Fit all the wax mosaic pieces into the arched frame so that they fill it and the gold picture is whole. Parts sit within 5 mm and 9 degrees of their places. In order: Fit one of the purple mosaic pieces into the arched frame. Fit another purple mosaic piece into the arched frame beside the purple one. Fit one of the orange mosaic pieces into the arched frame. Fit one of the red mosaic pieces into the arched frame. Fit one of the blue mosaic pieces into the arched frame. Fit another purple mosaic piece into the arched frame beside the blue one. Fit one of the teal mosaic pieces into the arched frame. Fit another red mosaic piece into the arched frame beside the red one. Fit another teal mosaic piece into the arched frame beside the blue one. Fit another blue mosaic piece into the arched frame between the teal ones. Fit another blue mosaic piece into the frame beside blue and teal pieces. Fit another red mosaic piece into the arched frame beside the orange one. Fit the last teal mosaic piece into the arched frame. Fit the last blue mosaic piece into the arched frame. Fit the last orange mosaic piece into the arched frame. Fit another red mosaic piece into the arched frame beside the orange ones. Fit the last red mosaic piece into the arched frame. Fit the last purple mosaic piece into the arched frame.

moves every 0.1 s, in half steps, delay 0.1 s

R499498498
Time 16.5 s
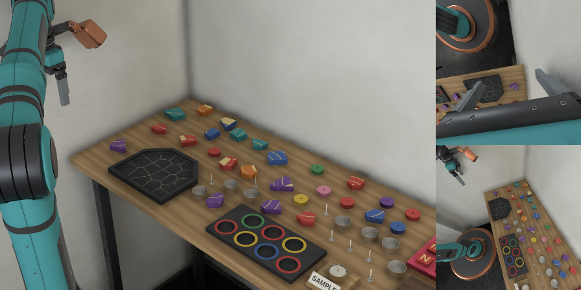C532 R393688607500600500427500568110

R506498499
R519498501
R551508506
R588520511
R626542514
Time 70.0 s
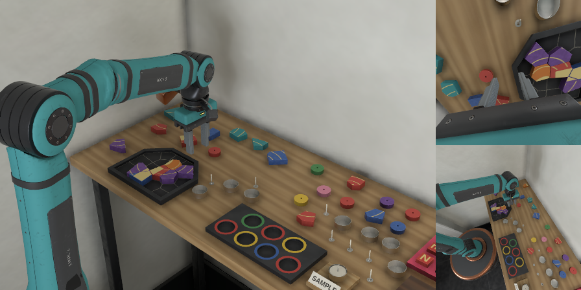C532 R484737620499600500428500430043

R659498559499472498500
R652498554501474497500
R638498548501478497500
R604500537501484497500
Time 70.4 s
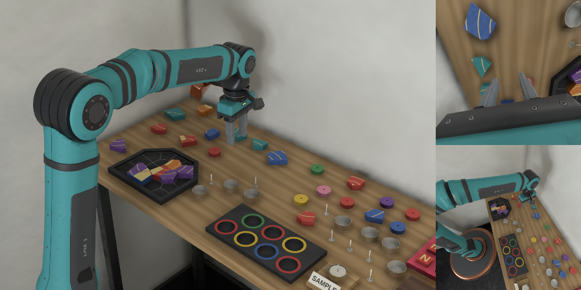C532 R510737630499600500440500420043

R570502524499488498500
R533502511
hold
R503498501
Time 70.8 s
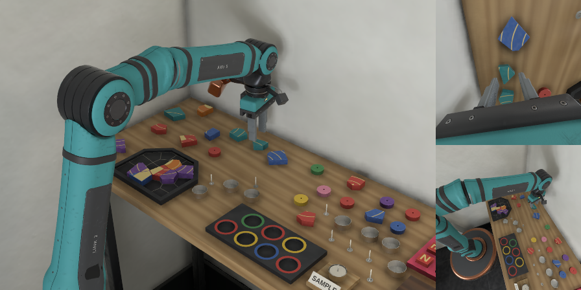C532 R521738634500600500446500416043

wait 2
R499498498
R499500498502500499497
R498512496
R498524496500498500500
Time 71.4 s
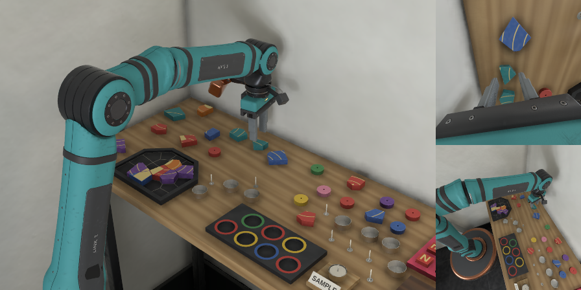C532 R522738634500600500446500416043

R499532498
R499530498
R499522498
R499512498
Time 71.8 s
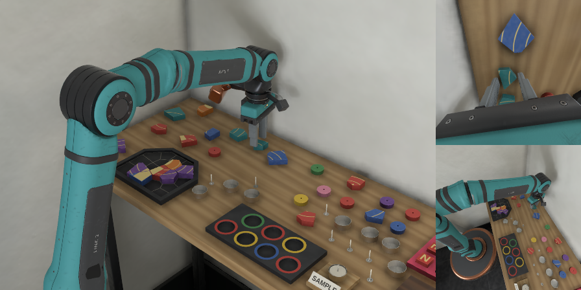C532 R522743634500600499446500416040

hold
hold
R499498498502500499482
hold
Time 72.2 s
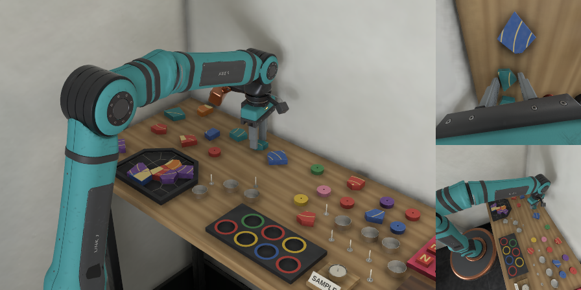C532 R522745634500600500446500416034

hold
hold
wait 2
R499478498
R498458496
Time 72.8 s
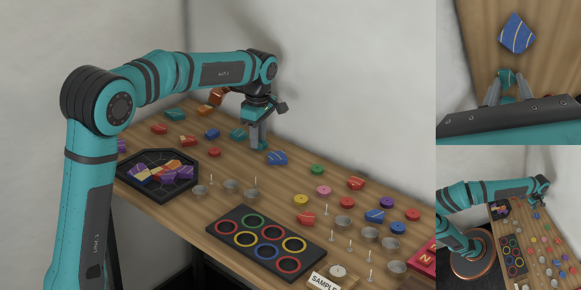C532 R522745634501600500446500416033

R492438493500506500500
R480436484500518500500
R460454467501540502500
R437474450501562502500
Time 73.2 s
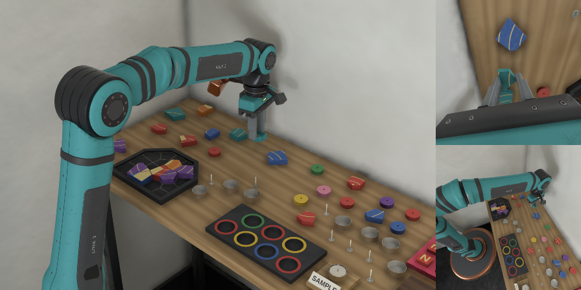C532 R520736633501600500442500419033

R416490434500582500500
R404496424500594500500
R398498421500598500500
R397498419500600500500
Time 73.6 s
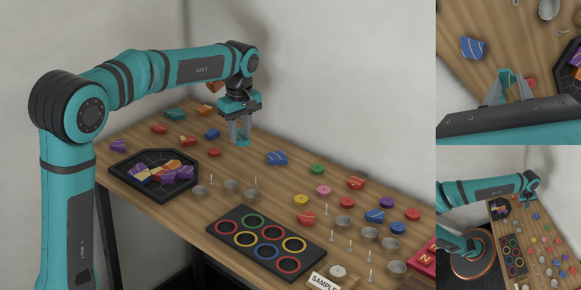C532 R507734622500600500412500453033

R397498419500602500500
R397498419500602500500
R397498419501602502500
R397498419501600502500
